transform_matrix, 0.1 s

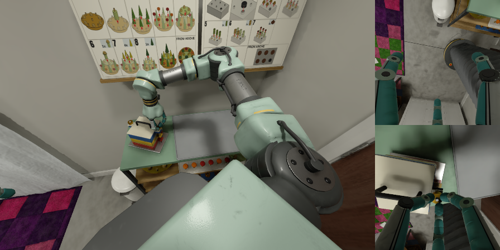R 509 -198 154, 0 0 -100, -96 -28 0, 14, tips 0 -15 146, 13 7 147, -11 10 146. L 368 288 336, 0 0 -100, 19 -98 0, 142, tips 0 82 147, 71 -41 147, -71 -41 147. Base. Head -39 48. Camera 85 -49 633, 52 -42 -74, -63 -78 0
right matrix: 0.284 -0.959 0.002 0.509 -0.959 -0.284 -0.001 -0.198 0.001 -0.001 -1.000 0.154; gripper: 0.014; thumb: 0.000 -0.015 0.146; index: 0.013 0.007 0.147; middle: -0.011 0.010 0.146
left matrix: 0.982 0.188 -0.001 0.368 0.188 -0.982 -0.003 0.288 -0.001 0.003 -1.000 0.336; gripper: 0.142; thumb: 0.000 0.082 0.147; index: 0.071 -0.041 0.147; middle: -0.071 -0.041 0.147
base: 0.000 0.000 0.000
head: -0.684 0.837

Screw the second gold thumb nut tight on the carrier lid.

right matrix: -0.276 -0.961 0.000 0.510 -0.961 0.276 -0.002 -0.197 0.002 -0.001 -1.000 0.151; gripper: 0.015; index: 0.013 0.009 0.147; middle: -0.015 0.004 0.147
left matrix: 0.982 0.188 -0.002 0.369 0.188 -0.982 -0.004 0.288 -0.003 0.004 -1.000 0.336
